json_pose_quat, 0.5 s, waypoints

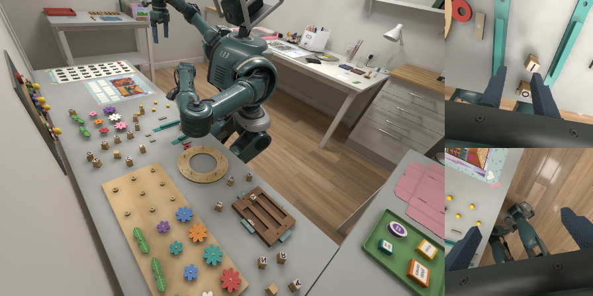R 331 -331 282, 0 -1 -100, -51 -86 1, 110. L 285 104 77, 2 1 -100, 41 -91 0, 34. Base. Camera 423 861 598, -31 -68 -66, -94 30 13
{"right": {"position": [0.331, -0.331, 0.282], "rotation": [0.003, 0.965, -0.263, -0.001], "gripper": 0.110}, "left": {"position": [0.285, 0.104, 0.077], "rotation": [0.003, -0.978, -0.210, -0.011], "gripper": 0.034}, "base": [0.000, 0.000, 0.000]}

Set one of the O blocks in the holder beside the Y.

{"right": {"position": [0.331, -0.331, 0.283]}, "left": {"position": [0.253, 0.062, 0.057], "rotation": [-0.002, -0.992, -0.129, -0.008]}, "base": [-0.001, 0.000, 0.000]}
